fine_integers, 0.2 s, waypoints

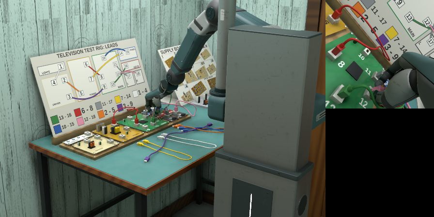R 187 669 51, 15 9 -98, 2 100 10, 0, tips 14 38 123, 16 61 124, 6 45 63. Base. Camera -1268 -562 698, 74 60 -31, 63 -78 0
18740,66925,5089,475,29868,1417,16,1417,3809,12329,1554,6139,12414,627,4511,6264,0,0,0

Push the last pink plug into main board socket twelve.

18802,66984,4586,496,29856,1335,0,1649,5184,11876,1746,4928,12042,625,4521,6280,-2,0,0
